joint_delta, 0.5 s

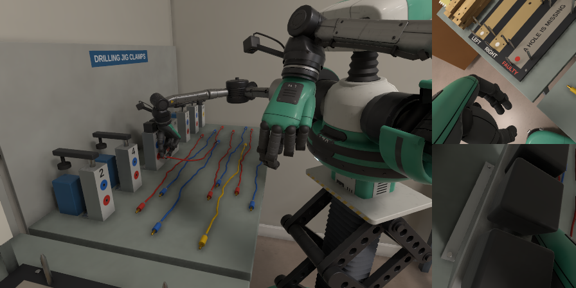R joints 91 63 -86 80 -102 99 -31, 527 -432 914, 29 25 -92, -61 -70 -38, 7, tips 9 39 123, 25 60 127, 3 61 126, -10 43 56, -22 42 51. L joints 135 53 -92 130 -74 105 -59, 339 139 1127, -14 -23 -96, -69 -67 27, 24, tips 15 -27 124, 24 -67 125, 7 -67 125, -10 -41 66, -21 -39 60. Torso joints 245. Base. Camera 555 529 1310, -24 -91 -35, -97 25 0

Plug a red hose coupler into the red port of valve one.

R498516503524489487485493t511534482i494475489m501476489r500500500l500500500 L498498499497498499499501t500500500i500500500m500500500r500500500l499500500 B500500501
